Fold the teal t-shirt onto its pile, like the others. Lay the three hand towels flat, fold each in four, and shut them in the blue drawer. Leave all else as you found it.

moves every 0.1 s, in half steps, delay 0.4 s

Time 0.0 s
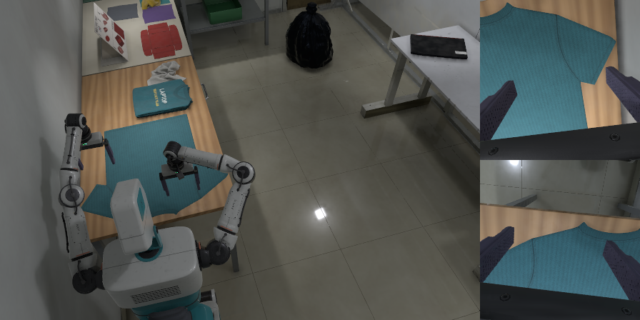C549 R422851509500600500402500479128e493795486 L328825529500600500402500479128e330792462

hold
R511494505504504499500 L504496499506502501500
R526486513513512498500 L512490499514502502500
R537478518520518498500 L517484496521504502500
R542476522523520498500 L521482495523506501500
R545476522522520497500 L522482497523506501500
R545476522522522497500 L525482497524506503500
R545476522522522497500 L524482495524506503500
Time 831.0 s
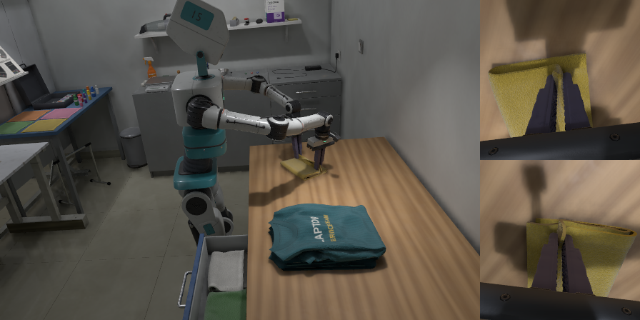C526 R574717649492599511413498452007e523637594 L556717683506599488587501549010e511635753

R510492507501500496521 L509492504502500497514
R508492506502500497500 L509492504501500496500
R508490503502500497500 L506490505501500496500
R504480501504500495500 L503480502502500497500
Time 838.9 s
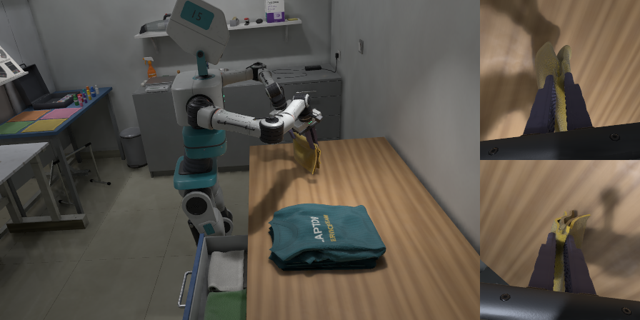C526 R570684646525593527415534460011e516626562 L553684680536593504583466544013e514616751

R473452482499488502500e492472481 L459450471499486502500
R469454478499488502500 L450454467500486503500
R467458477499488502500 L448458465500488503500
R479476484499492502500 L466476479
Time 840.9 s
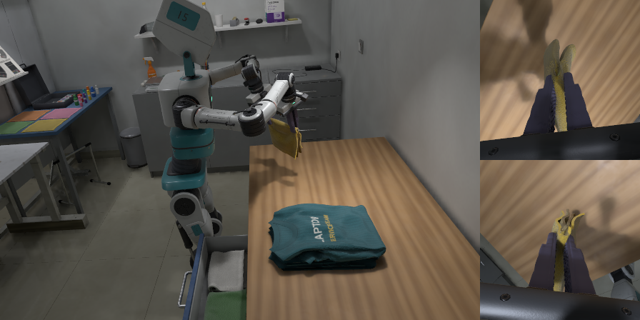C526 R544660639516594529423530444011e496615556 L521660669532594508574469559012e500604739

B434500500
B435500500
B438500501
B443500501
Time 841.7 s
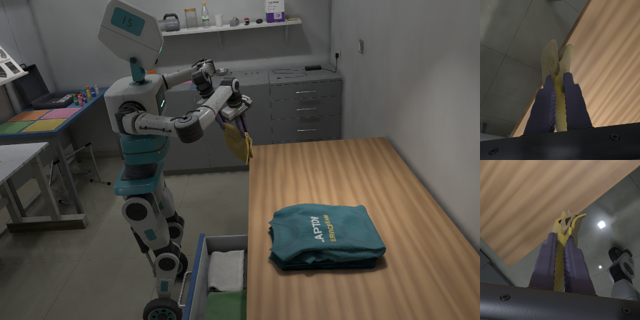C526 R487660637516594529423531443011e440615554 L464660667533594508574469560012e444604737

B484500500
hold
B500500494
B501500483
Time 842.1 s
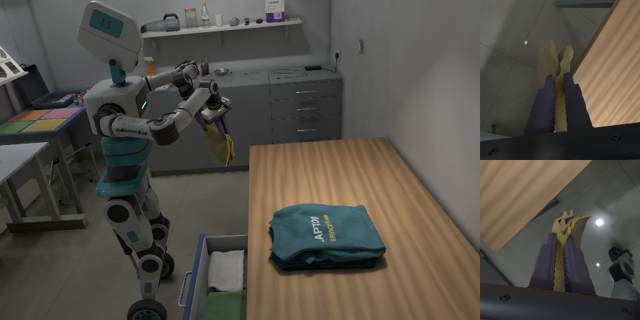C526 R468660636516594529424531443011e421615553 L444660667533594508574469560012e424604736

B500500470
R498498496 B499500459
L500500497 B499500449
B499500441
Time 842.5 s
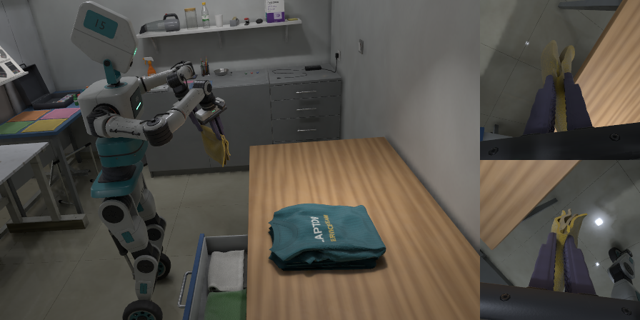C526 R464660635516594529423531444011e416615553 L441660666533594508574469559012e420603735

B500500434
R498500499 L498498499 B500500428
B500500425
L498500499500502500500 B500500424
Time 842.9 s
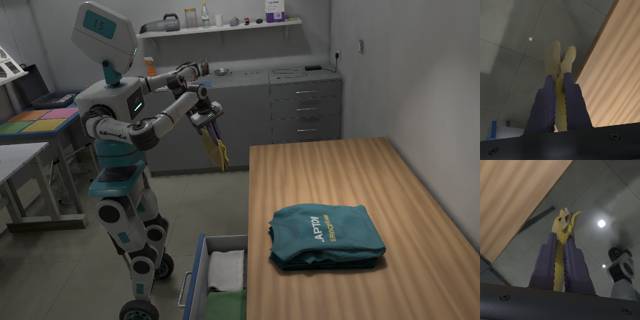C526 R460660620520594527417531453011e403615544 L441660653533594504581469551012e429604725

R498500499500502500500 B500500425
B500500428
R500500500 B500500433
B500500440
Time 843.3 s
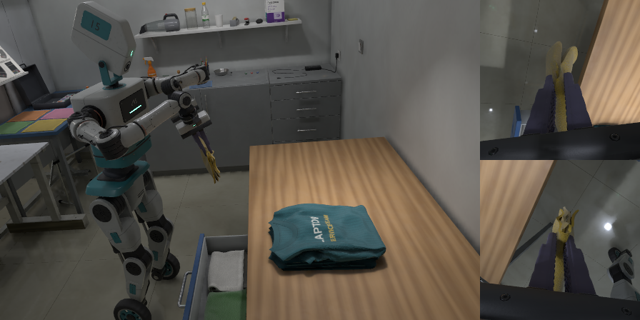C526 R450660594525594522409531472011e378615532 L438660631533594497590469532012e442603703

R502500501 B500500448
B500500458
R502500501 L502498501 B500500468
B500500480
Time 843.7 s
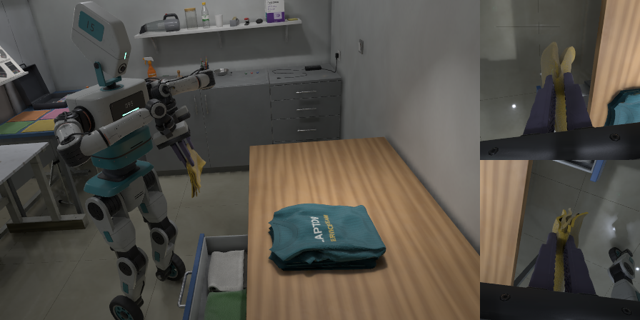C526 R434660570529594516405531493011e349615526 L430660609532594490595469511012e450604678

R502500501 L503500502 B501500492
B509500499
R502500501 B523500501
L501502498502500501500 B538500501
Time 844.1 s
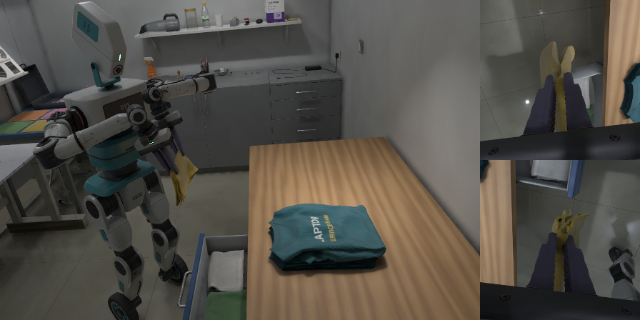C526 R421660558531594512405531506011e332615525 L423660596530594485595469498012e452604663

B549500500
B554500499
B553500499
R500500500500500500500 B547500500
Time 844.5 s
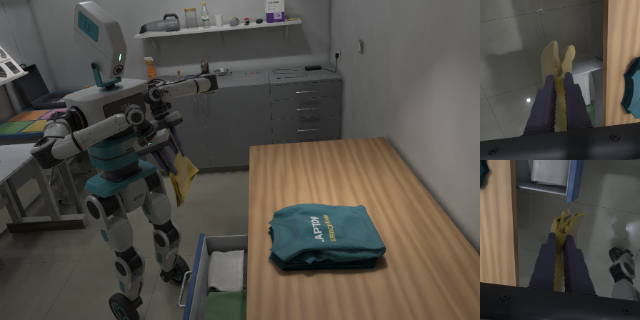C526 R425660554532594511405531507011e338615520 L427660592530594484595469497012e459604656

B535500500
B520500500
hold
hold
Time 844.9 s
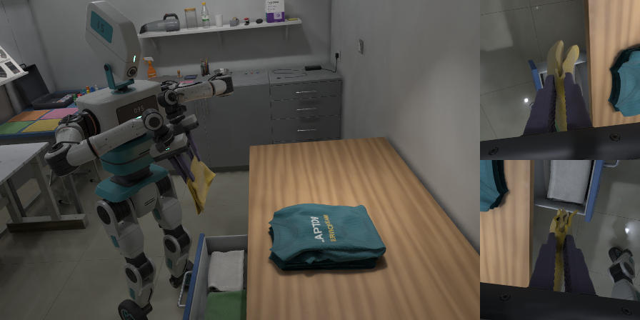C526 R444660539531594511405530507011e356615506 L446660577529594485595470497012e477604642

hold
hold
hold
hold
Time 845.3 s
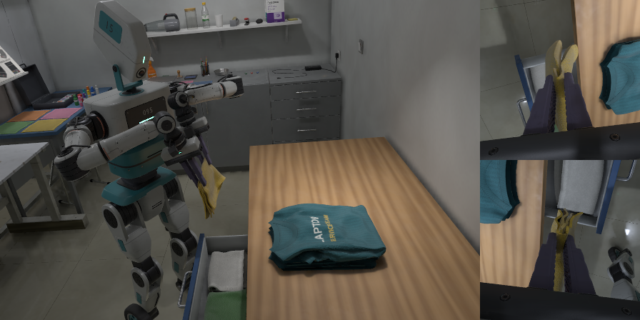C526 R450660534531594512405530507011e360615502 L452660572529595486595470497012e482604638

hold
hold
hold
hold
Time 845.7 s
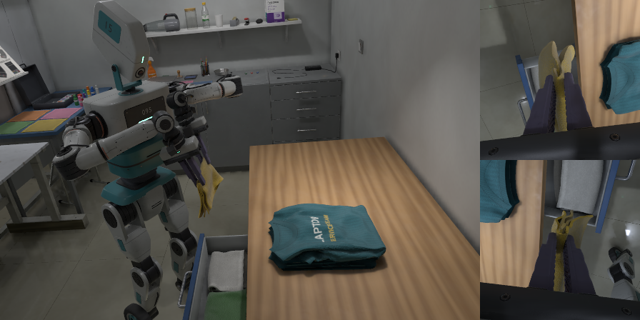C526 R449660535531594511405530507011e359615503 L451660573530594485595470497012e481604639

hold
hold
hold
hold
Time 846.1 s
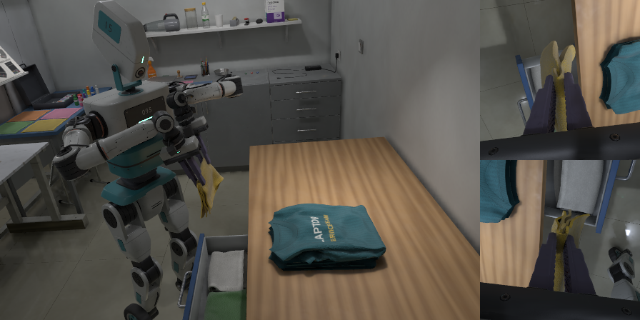C526 R449660535531594511405530507011e360615503 L451660573530594485595470497012e481604639

hold
hold
hold
hold
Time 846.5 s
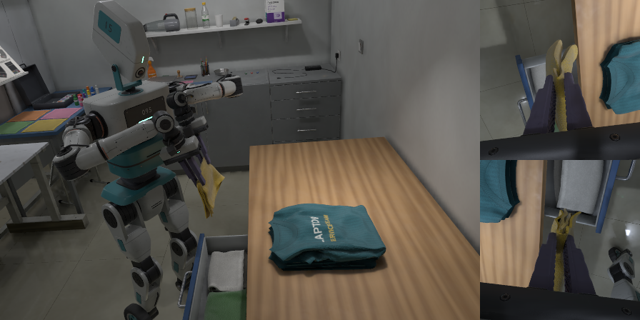C526 R449660535531594511405530507011e360615503 L451660573530594485595470497012e481604639

hold
hold
hold
hold
